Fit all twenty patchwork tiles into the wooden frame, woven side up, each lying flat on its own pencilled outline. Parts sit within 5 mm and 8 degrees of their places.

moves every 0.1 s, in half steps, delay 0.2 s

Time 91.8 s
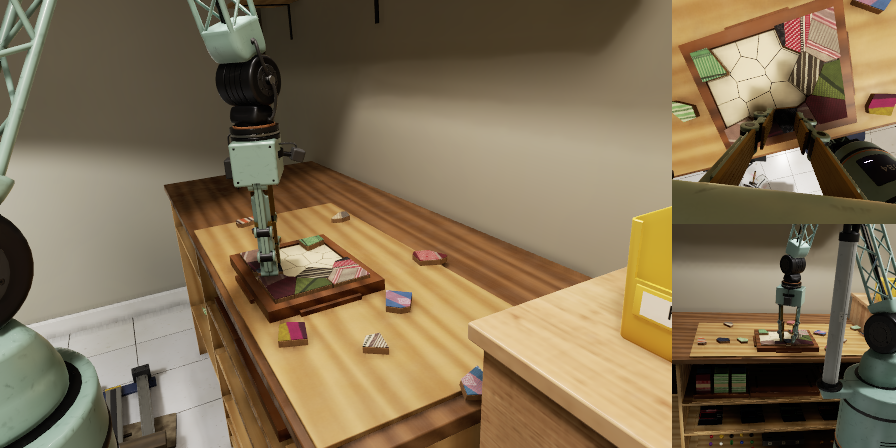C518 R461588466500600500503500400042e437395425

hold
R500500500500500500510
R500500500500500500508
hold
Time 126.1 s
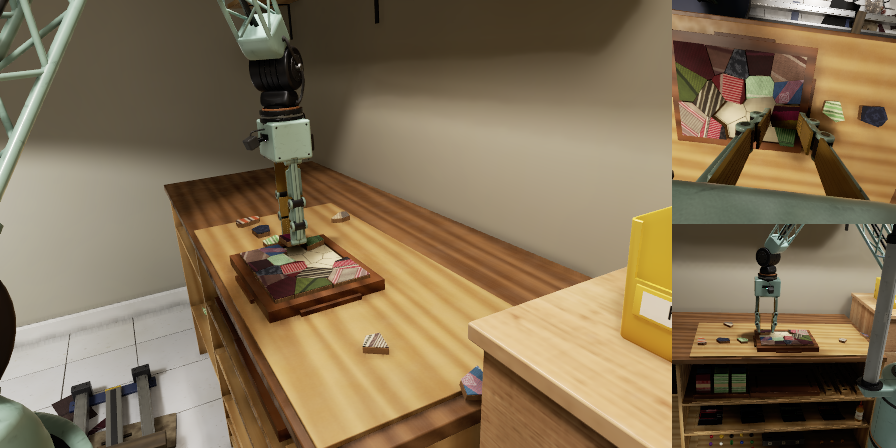C518 R470585497500600499458501591052e445412423

hold
hold
hold
R500504500500498500500
R500508500
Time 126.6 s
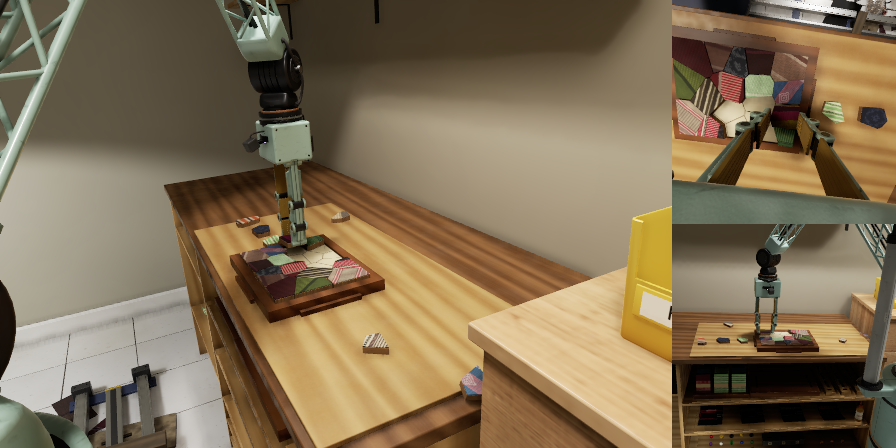C518 R470585497500600500458500591052e445412423

R500514500
R500516500
R500518500
R498514501
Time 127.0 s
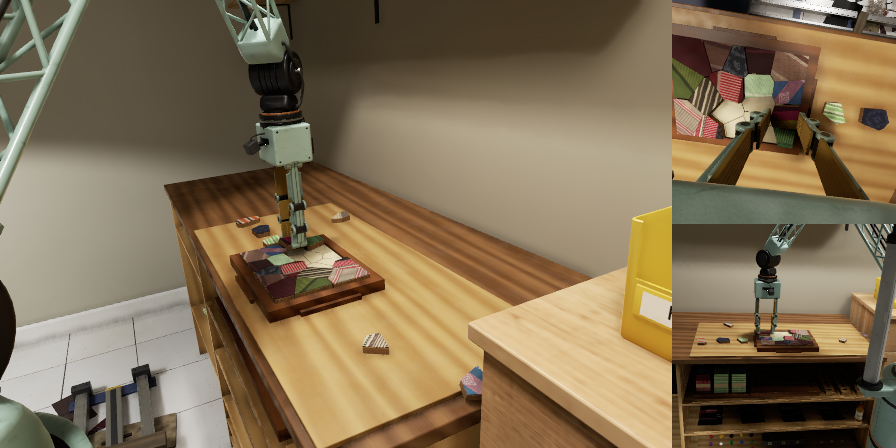C518 R470586497500600500457500590052e445413424

R498508501
R499504503
hold
hold
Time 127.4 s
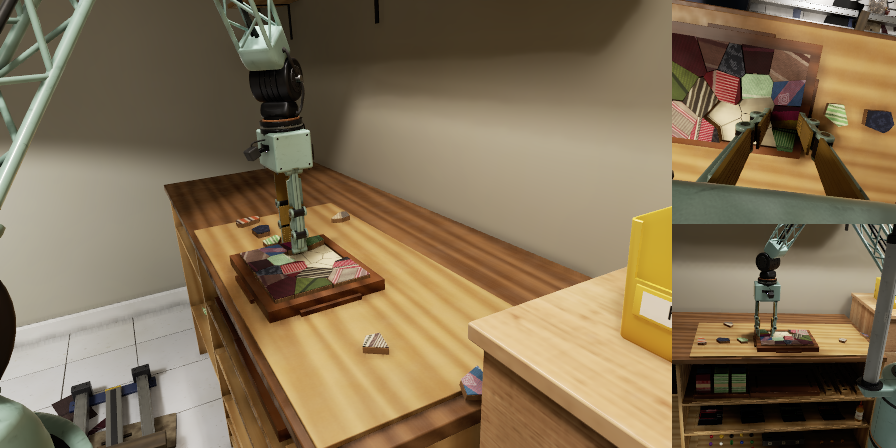C518 R470589497500600500457500590052e445414425

R500502500500500500510
R500502500500500500508
hold
hold
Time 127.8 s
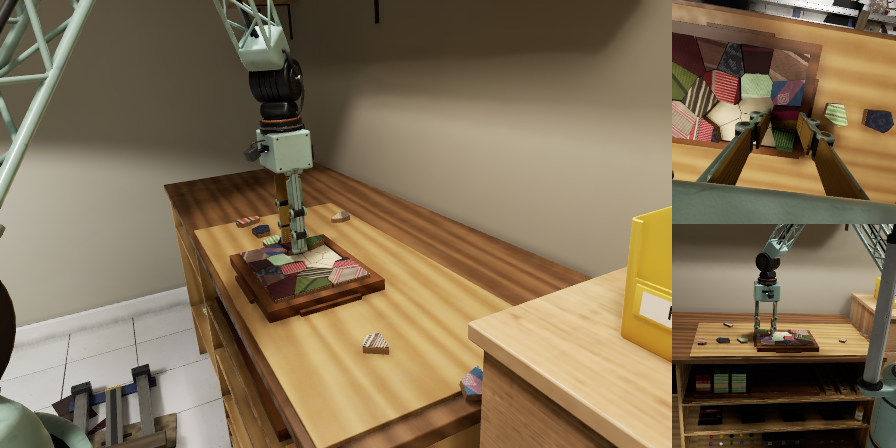C518 R470589497500600500457500590063e445414425

R500492500
R500478500
R496470506500506500518
R492474515500518500500
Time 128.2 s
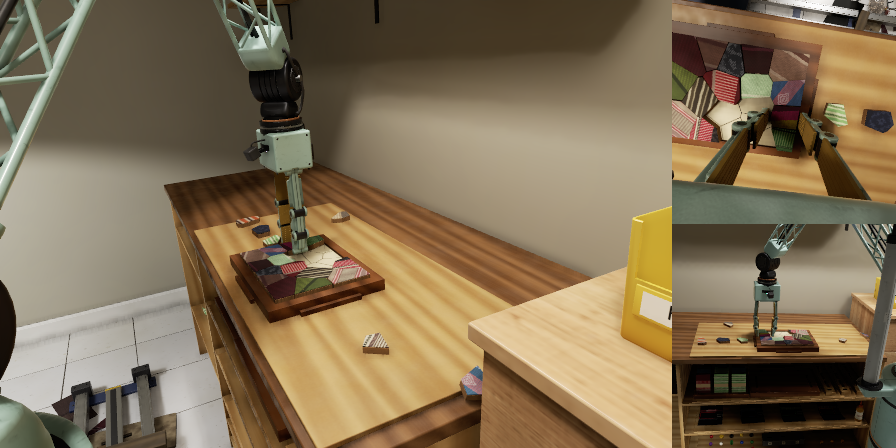C518 R470588497500600500457500590061e445413424

R482484533500532500500
R471492551500548500500
R460498570500558500500
R450500583500562500500
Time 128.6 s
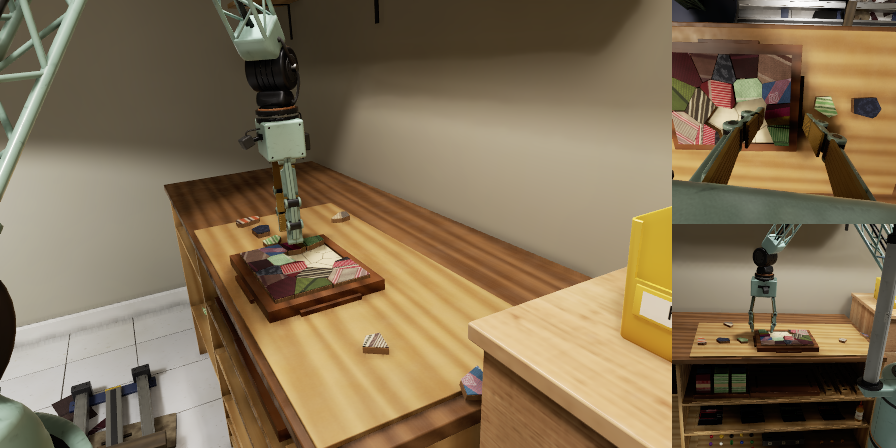C518 R468583502500600500473500596079e443413424

R447502589500562500500
R446502592503560501500
R447502591503560501500
R447500591503560501500
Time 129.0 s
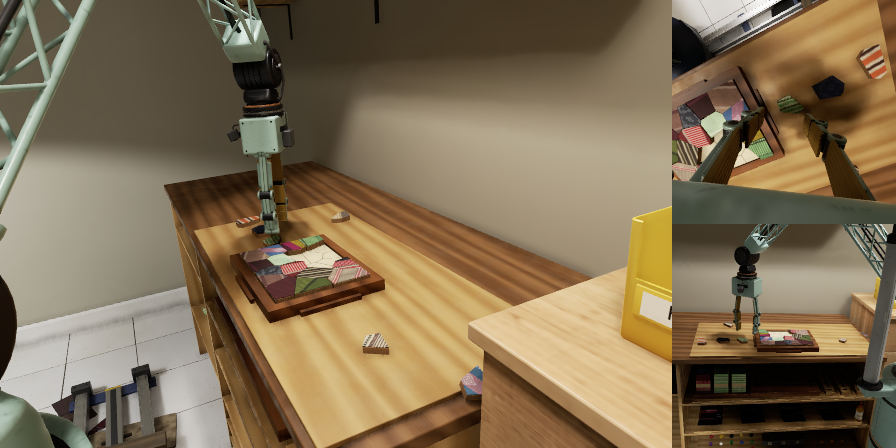C518 R456584522500600499524501597079e436421436

R446502592503560501500
R447502591504562500500
R447504591504562500500
R447508591504560500500
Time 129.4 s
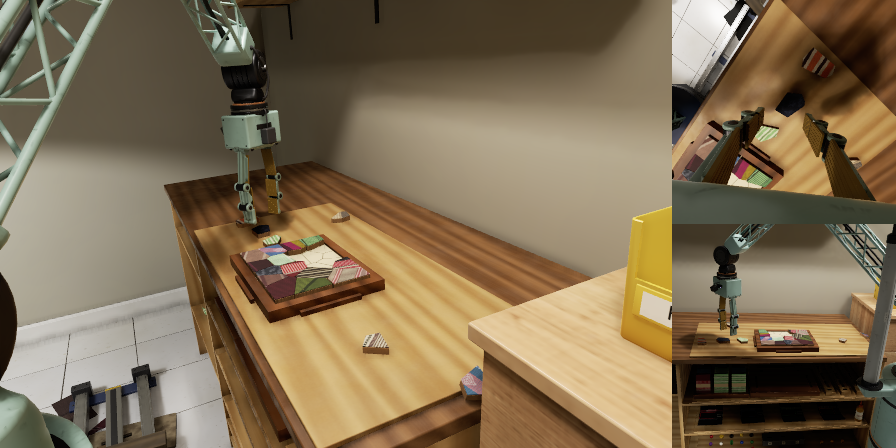C518 R445583541500600498564501577079e430431446

R451514585504556500500
R458518570504548500500
R469522552504536500500
R482524533504524500500
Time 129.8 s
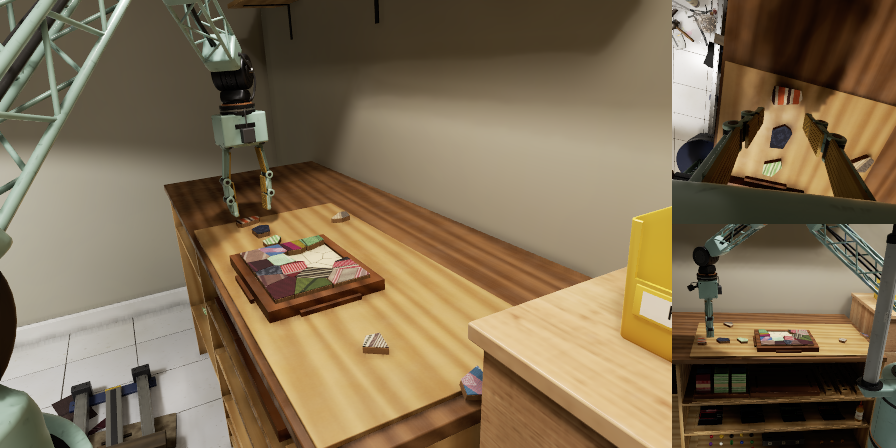C518 R435585556500600498587501548079e425440455

R491518518505512502500
hold
R501500502503500501500
hold
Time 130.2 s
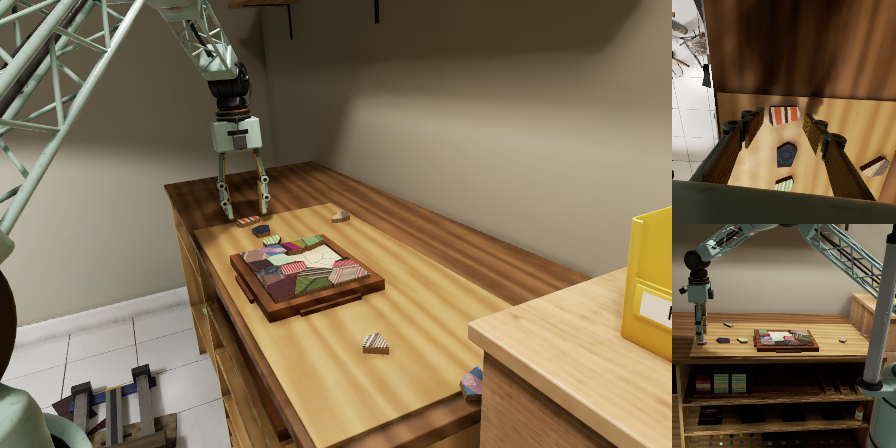C518 R431589563500600499594500534079e423448460

hold
R500510500
R500518500
R500522500
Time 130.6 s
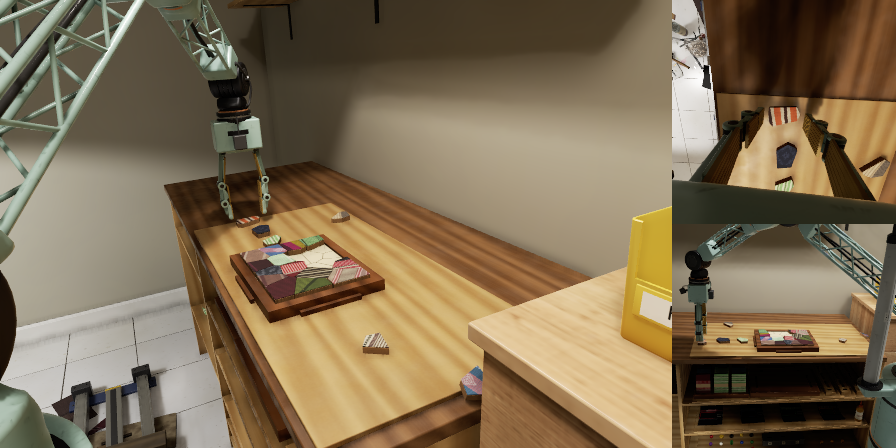C518 R432590563500600500594500534079e423448460

R499516498
R500510500
R500506500500500500460
R500502500500500500460
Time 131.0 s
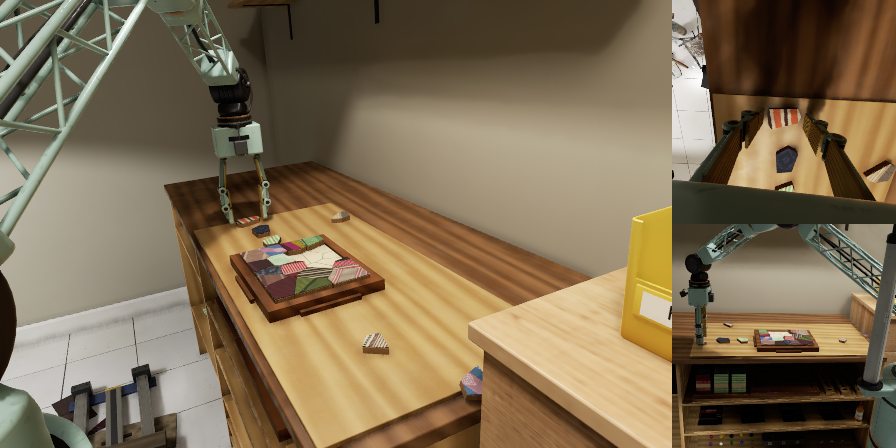C518 R432593563500600500594500534079e423449461

R500502500500500500460
R500500500500500500460
R500500500500500500490
R500500500500500500490
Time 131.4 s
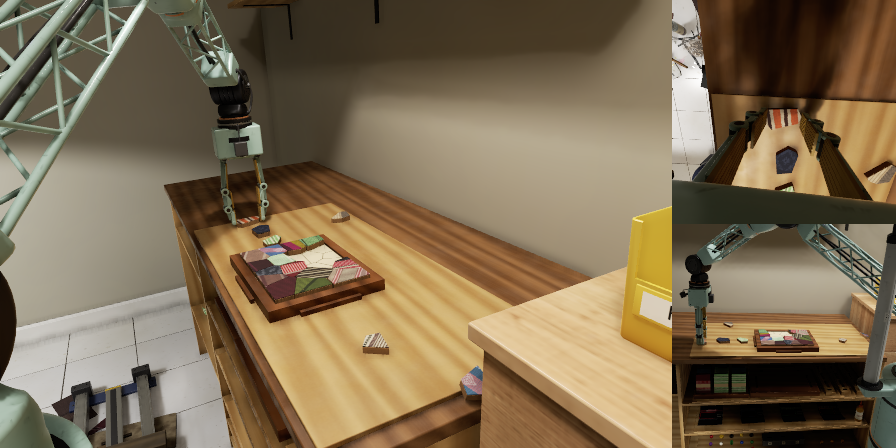C518 R432593563500600500594500534065e423449461

R500498500500500500490
R500486500
R502470499500502500500
R506458489500510500500
R513456476500520500500
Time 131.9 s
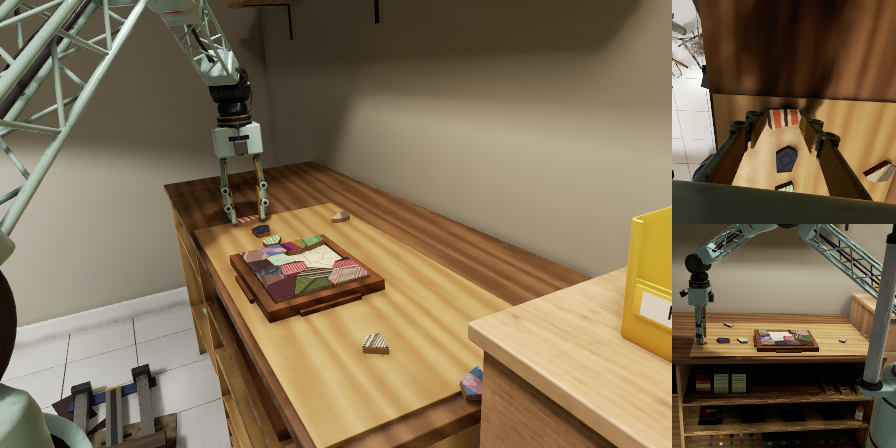C518 R432591563500600500594500534065e423448460

R523464454500536500500
R534474436498548501500
R543484418498552501500
R550486408498554501500
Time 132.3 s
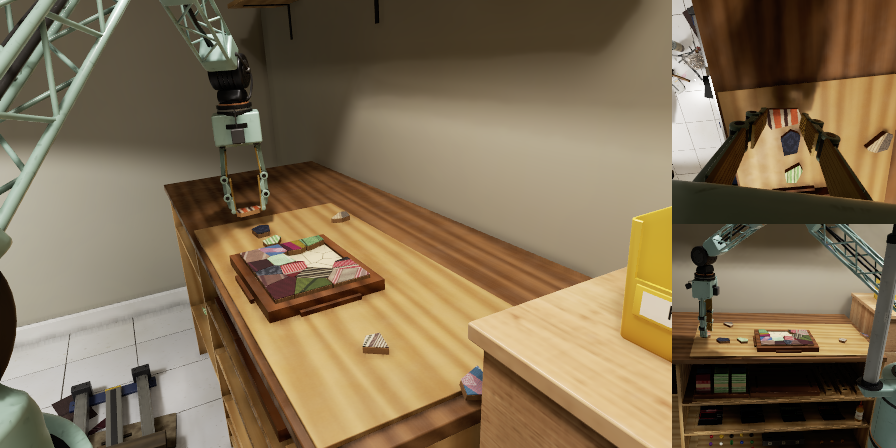C518 R436583554500600501599500510065e425438453

R552492403496554502500
R554496402496554500500
R552500403496552500500
R552500403496552500500
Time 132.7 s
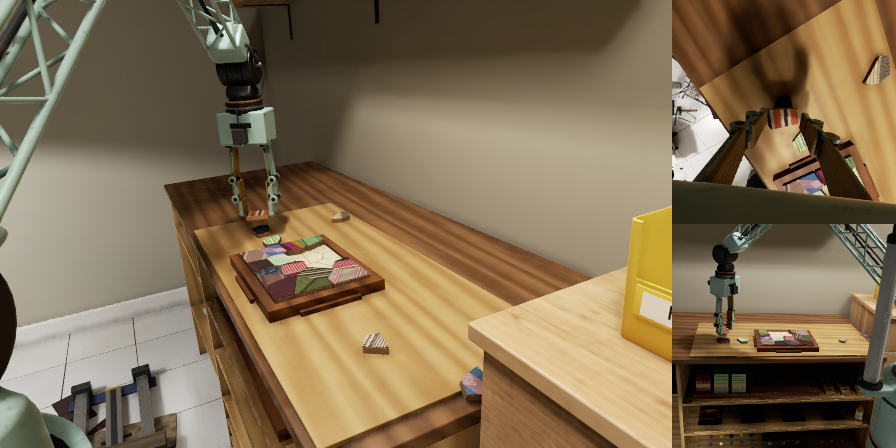C518 R445582537499600502597501475065e430427443

R552498403496554500500
R550498404494554501500
R551500401495554498500
R552500403495552498500
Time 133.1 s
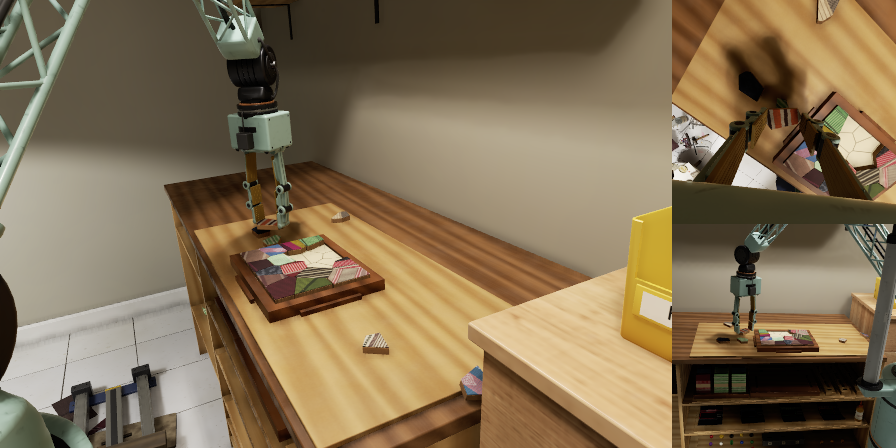C518 R456582516499600502580502440065e436417432

R552500403496552500500
R551500406496552500500
R542504421496546500500
R534508436495540498500
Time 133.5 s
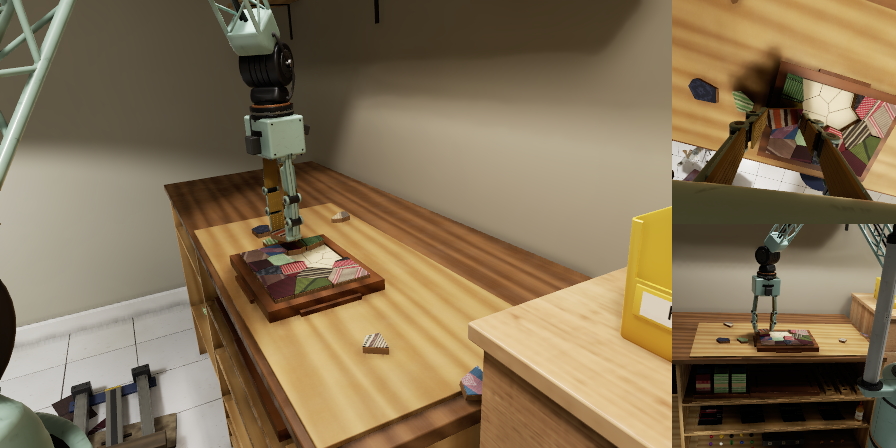C518 R467582495499600502550502414065e442410421

R524514456495528498500
R512514474497514499500
R507508490497506499500
hold
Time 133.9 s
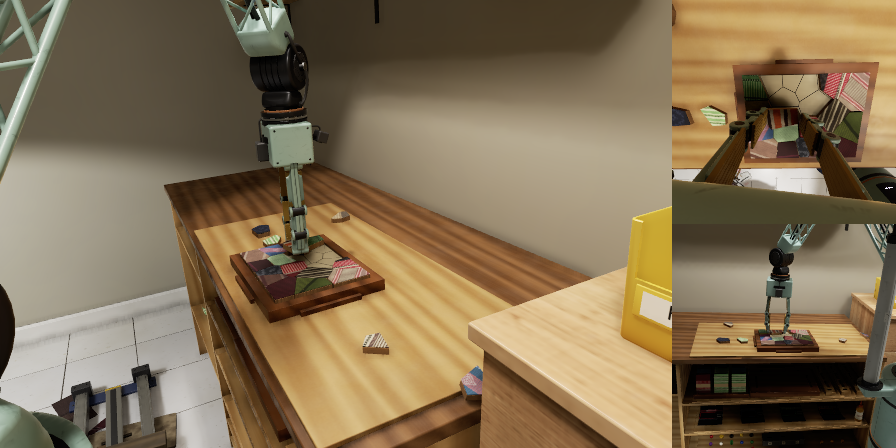C518 R474584483499600501526501403065e447407414

hold
hold
hold
hold
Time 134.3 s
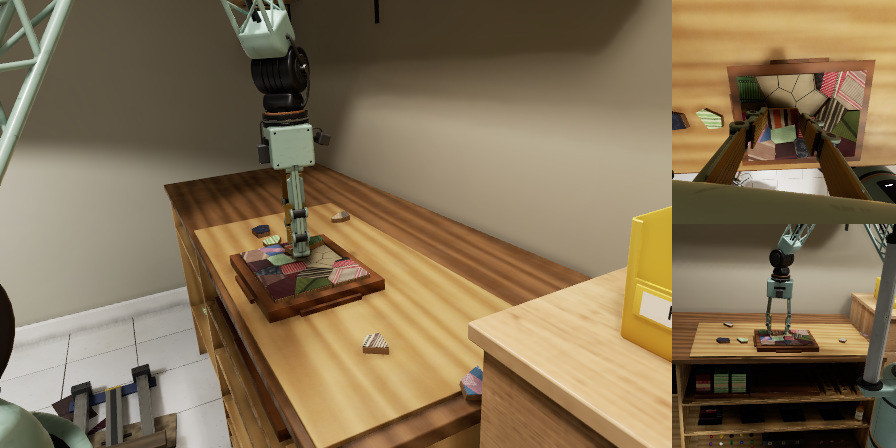C518 R474584482500600500525500403065e447407415

R499500503
hold
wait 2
R501504502
R501508502
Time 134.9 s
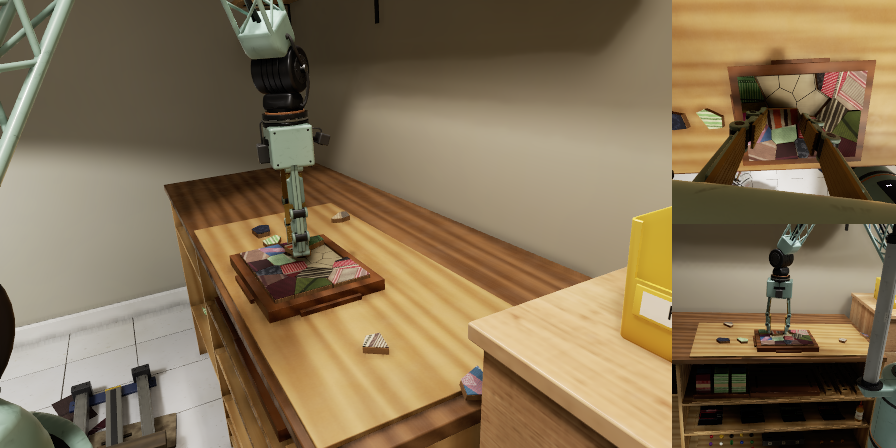C518 R474584483500600500525500403065e447407415

R500514500
R499516498
R496514500502500499500
R489508501
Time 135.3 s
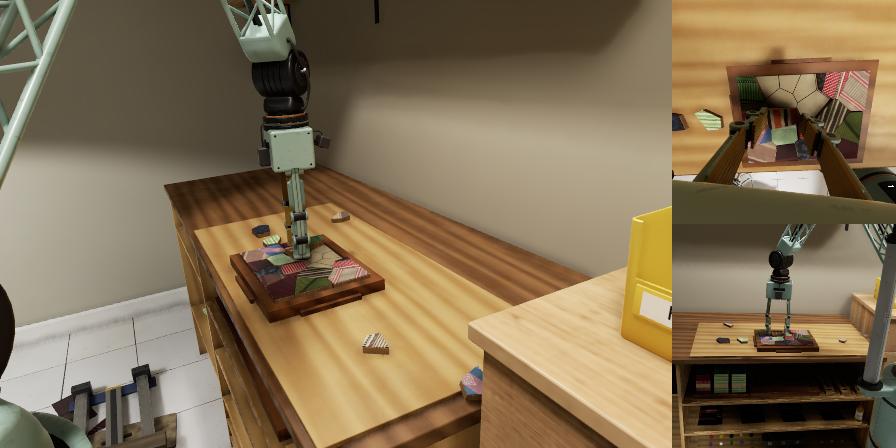C518 R474586483500600499525500403065e448408416

hold
hold
hold
R500500500500500500510
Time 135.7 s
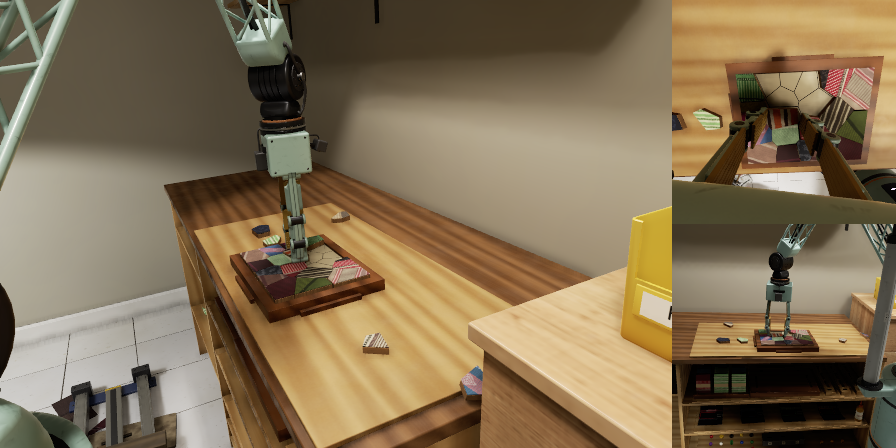C518 R473588483500600500525500403065e447408417

R500500500500500500508
hold
hold
R500498500
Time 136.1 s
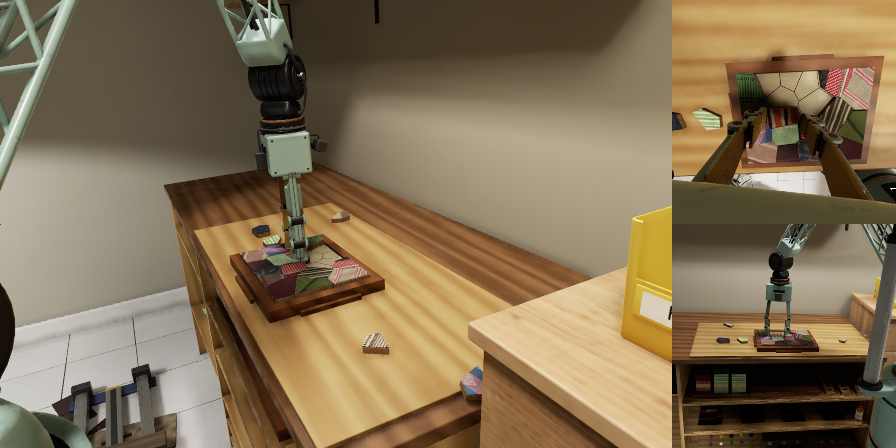C518 R473588483500600500525500403074e447408417

R500488500
R498476501500500500508
R493476510500502500500
R489486523500504500500
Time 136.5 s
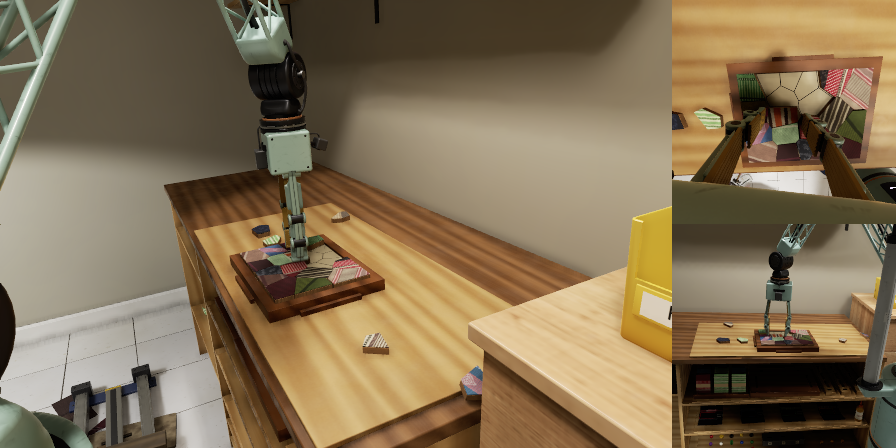C518 R472585483500600500525500403075e446407415

R479496545500508500500
R470500563500510500500
R462502580498512501500
R457502588500510500500
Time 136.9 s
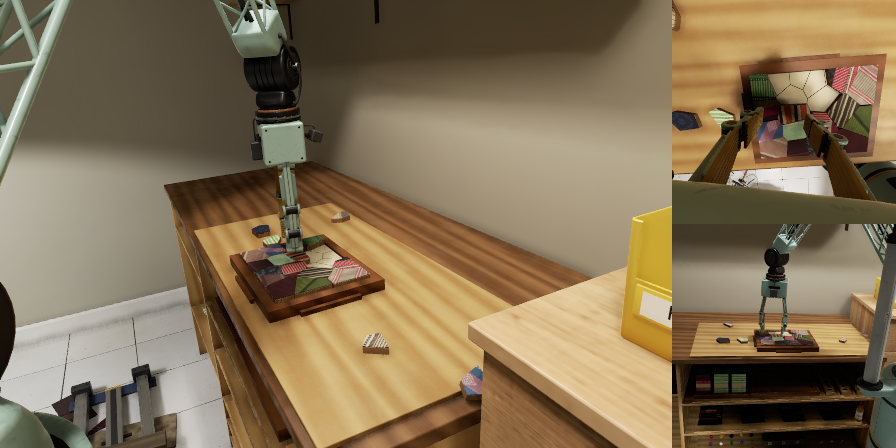C518 R468583491500600500520500402081e443409419

R455500594502510499500
R454500594503510501500
R454502594503510501500
R455504594503510501500
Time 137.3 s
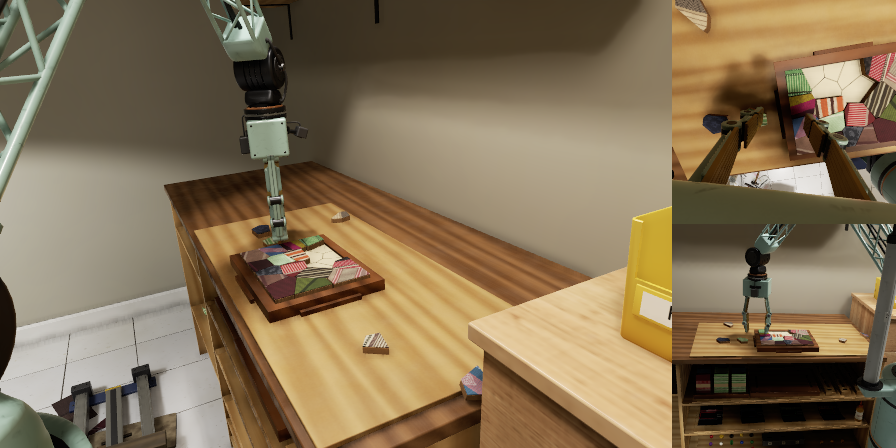C518 R459583511500600498512498401081e438416430

R454506595504512500500
R457510593504512500500
R461516578504508500500
R470520563505506502500
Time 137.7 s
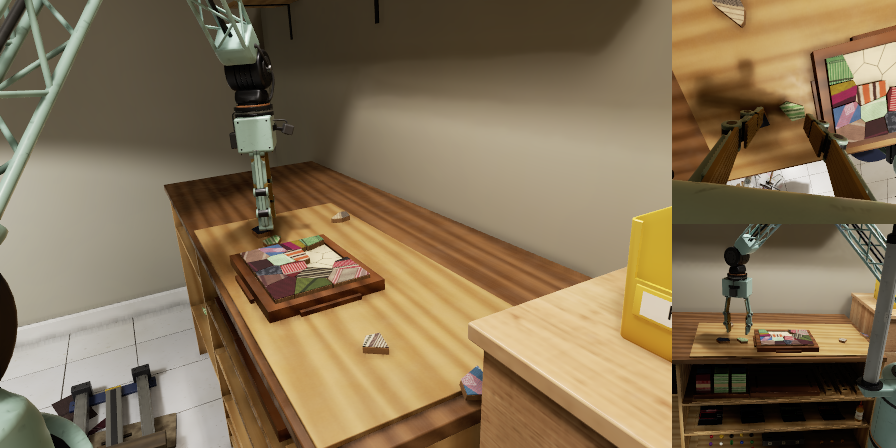C518 R449584530501600498503498400081e432426441

R480522542505506502500
R489522525
R496512511
R499504503
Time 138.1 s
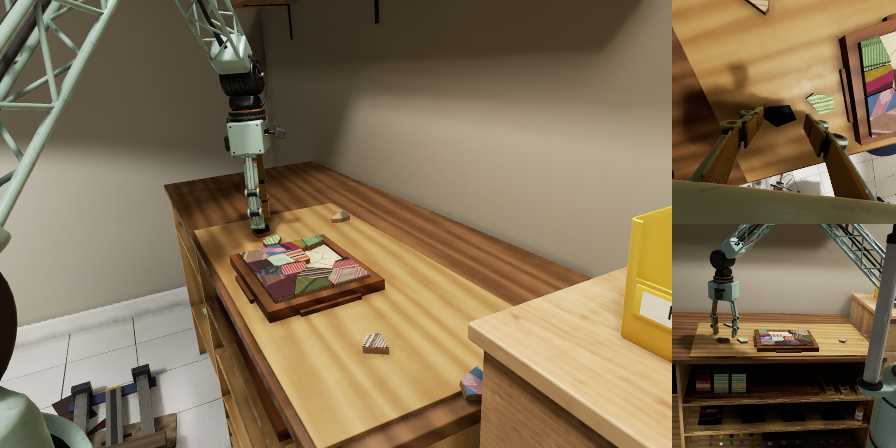C518 R445589540500600498499498400081e430433448

hold
hold
R500510500
R500520500500498500500
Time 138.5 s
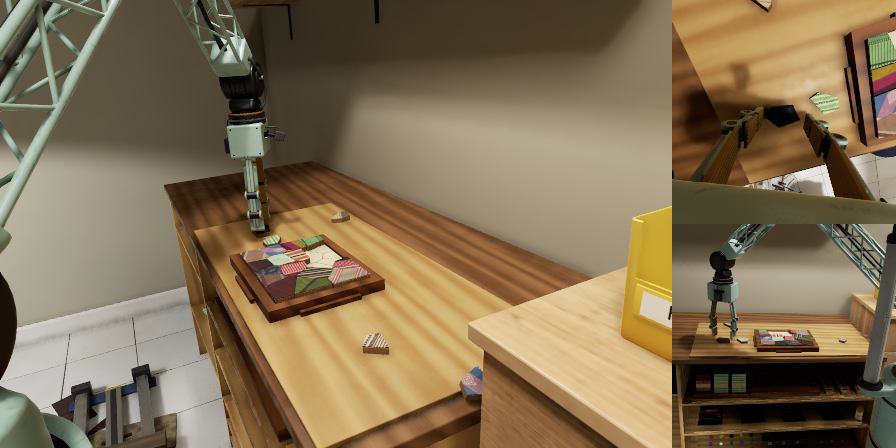C518 R444589540500600500500500400081e430433448

R500522500
R499516498
R500508500
hold
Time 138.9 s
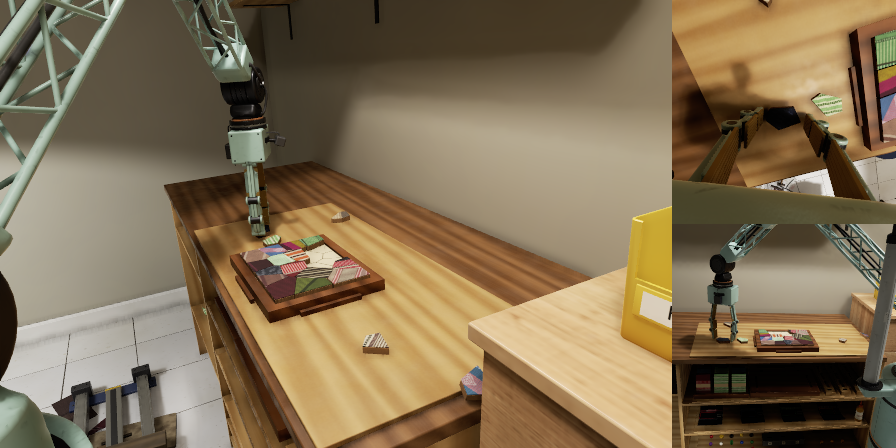C518 R444593540500600499501499400081e430434449

hold
R498500501500500500460
R498500501500500500460
R500500500500500500460
R502500499500500500460
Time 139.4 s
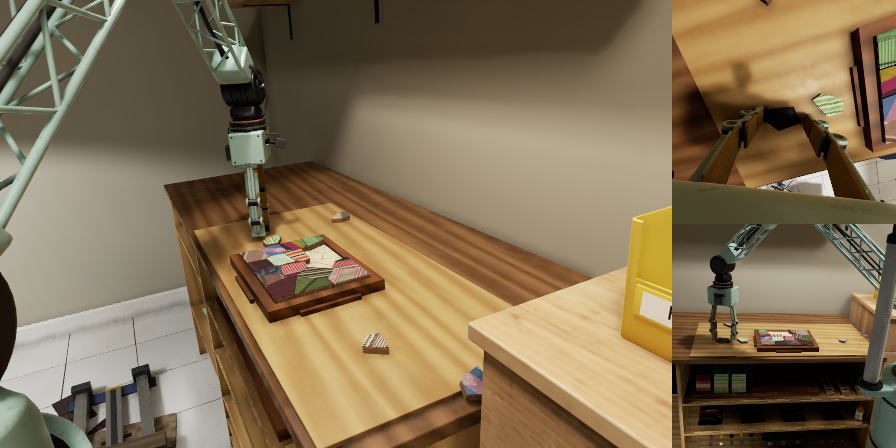C518 R444594540500600500500500400081e430435450

R500500500500500500460
R500500500500500500490
R500498500500500500490
R500486500500500500490
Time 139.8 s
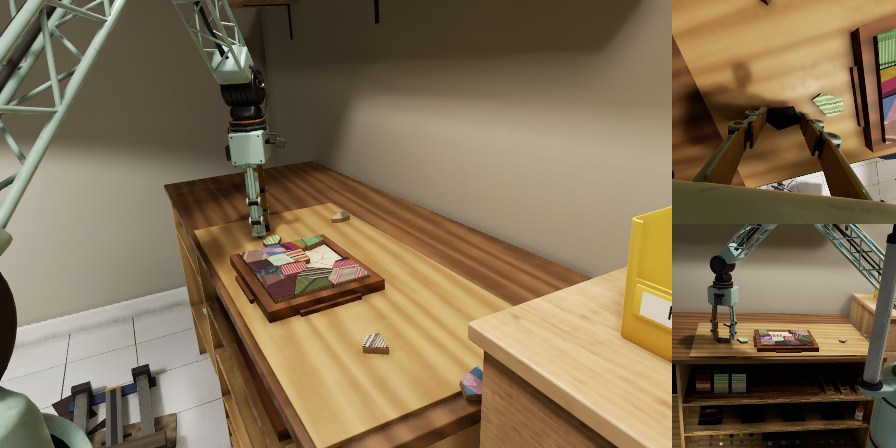C518 R444593540500600500501500400068e430435450

R501470497
R506458489500494500500
R513458476500488500500
R526466457500480500500
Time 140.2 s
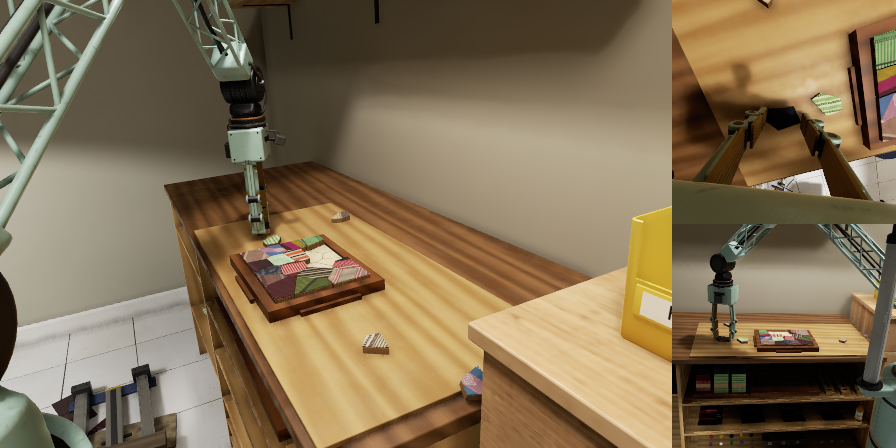C518 R445589540500600500501500400068e430432447

R538474436498474501500
R550484419498472501500
R555488410498472501500
R557492405496470500500
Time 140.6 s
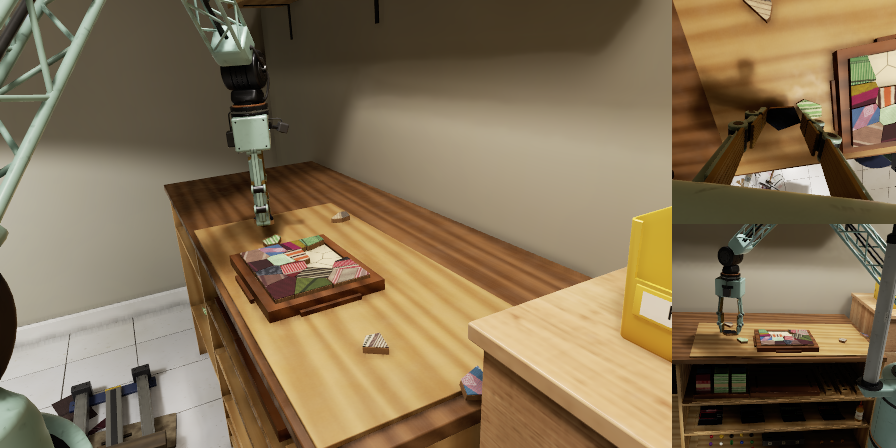C518 R451583530500600501517501401068e434422437

R557496405496470500500
R557500405495470498500
R559500404495470498500
R558500402496470497500
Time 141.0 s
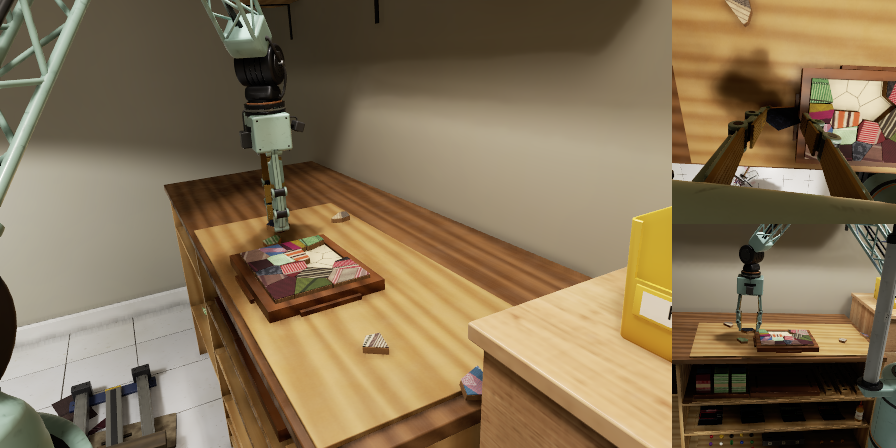C518 R461581512499600502536502407068e439415428

R559500404497472499500
R557500405497472499500
R556502408495472498500
R548504418495474498500
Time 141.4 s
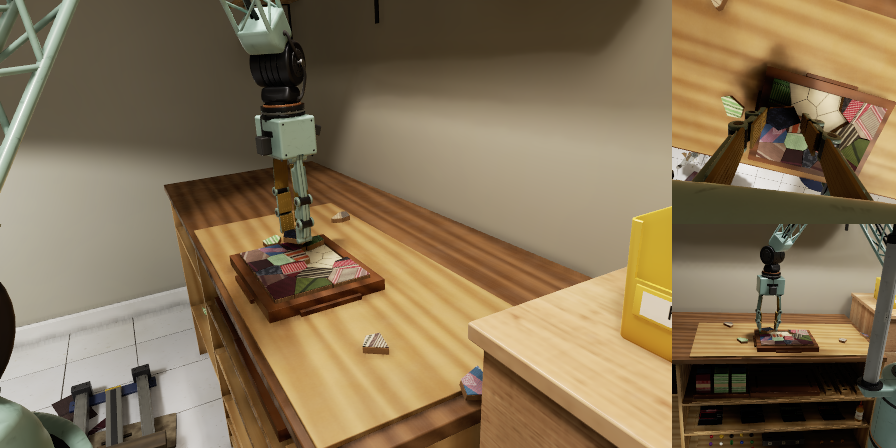C518 R473582492499600502555502417068e446408417

R538510436495478498500
R526514457495486498500
R515514475496492497500
R507508490497496499500
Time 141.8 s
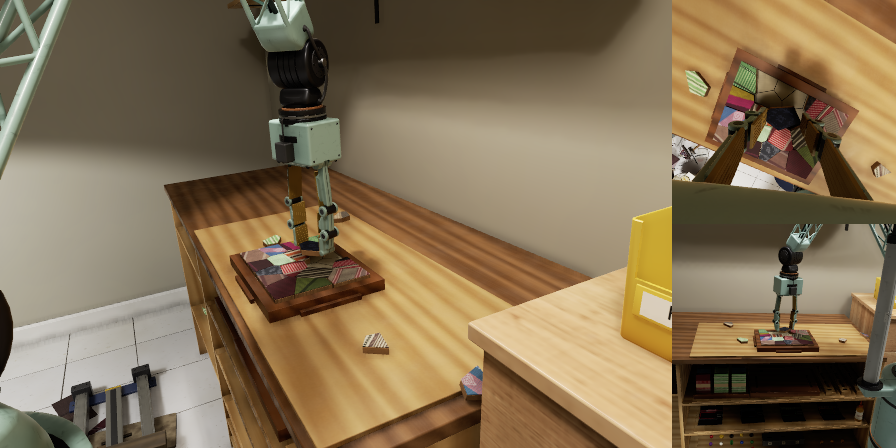C518 R484583474499600501571501430068e453405408

hold
hold
R500500500
hold
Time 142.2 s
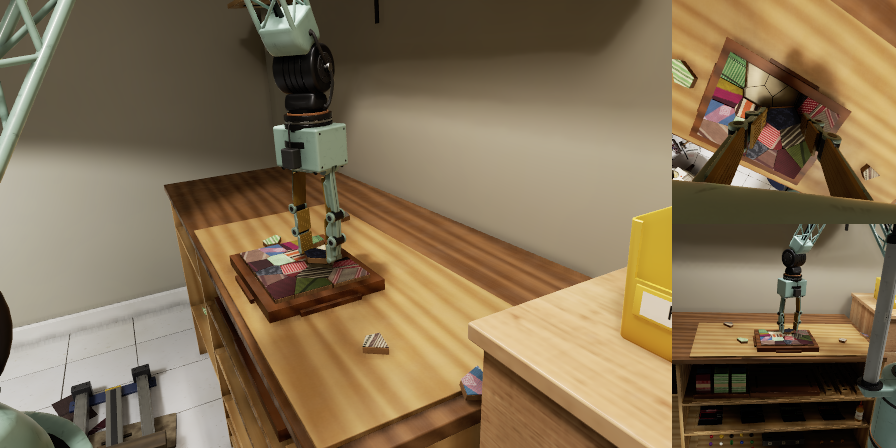C518 R486584472500600500573500431068e454405409

R499504498
R499508498
R500514500
R500518500
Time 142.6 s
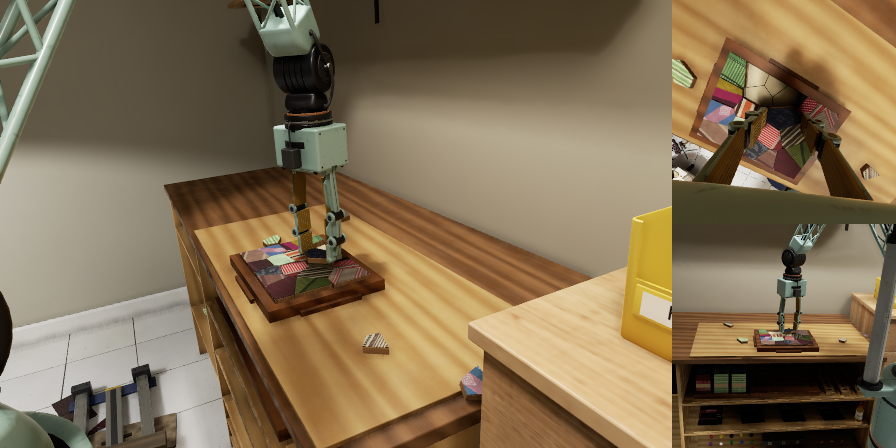C518 R486584472500600500573500431068e454405409

R500514496
R498506492
R498500492
hold
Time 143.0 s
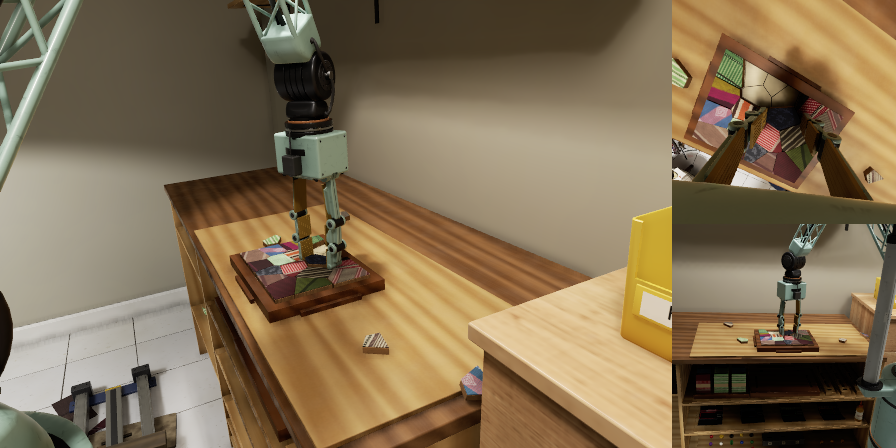C518 R485588471500600500573500431068e455406410

hold
hold
R500502500500500500510
R500502500500500500508
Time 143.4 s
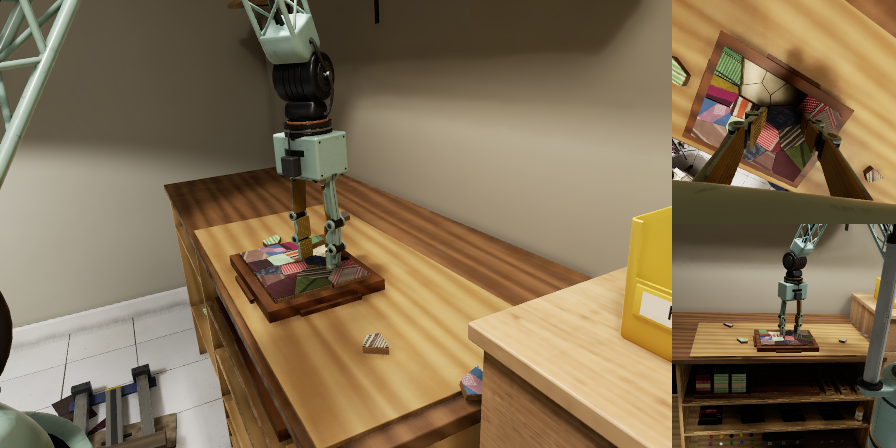C518 R485588470500600500573500431068e455406410

hold
hold
R500500500
hold
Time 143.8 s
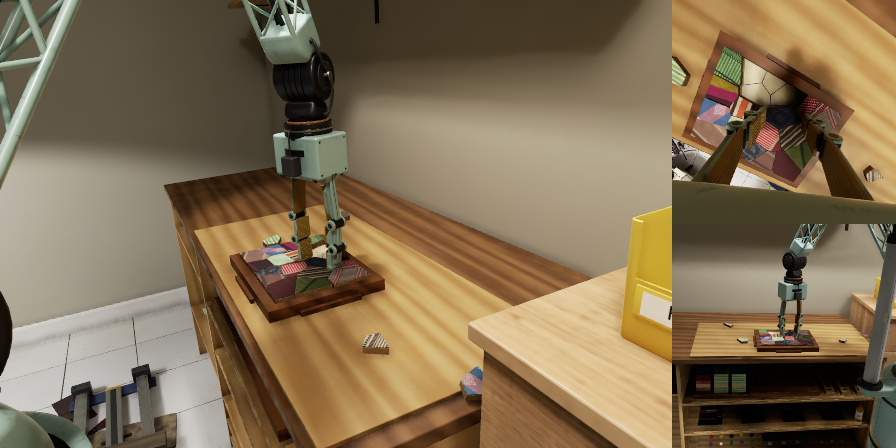C518 R485588470500600500573500431076e455406410

R500492500
R500480500
R504474494500506500477
R510482484500520500500
R521494466500538500500
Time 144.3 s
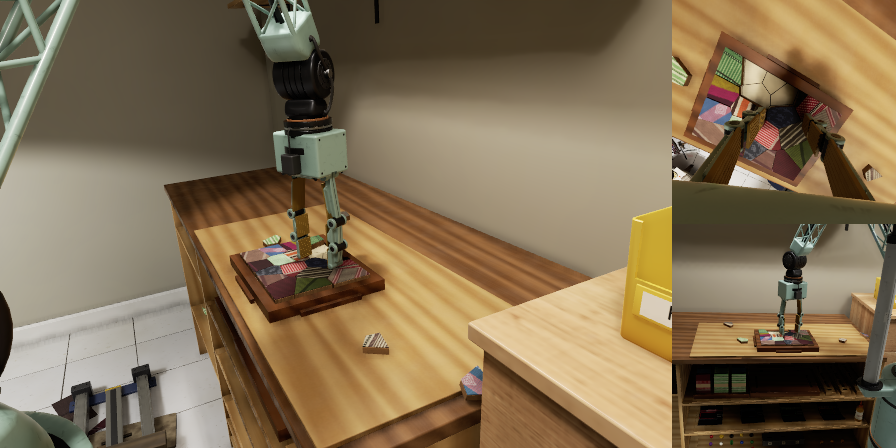C518 R485585470500600500572500431076e454405408

R532498445500556500500
R544500424500568500500
R553500409500572500500
R556500403497572499500
